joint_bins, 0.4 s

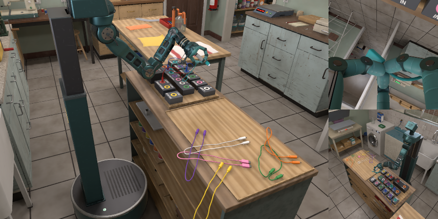R joints -6 35 108 -59 -101 -85, 638 -82 1104, 73 -25 -64, 28 96 -5, 0, tips 0 -5 134, 9 5 137, -9 5 137. Torso joints 685. Base. Camera -180 -1329 1717, 34 77 -54, 92 -40 1

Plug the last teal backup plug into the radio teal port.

101 116 142 160 122 226 0 128 128 128 128 128 128 128 128 128 128 128 128 128
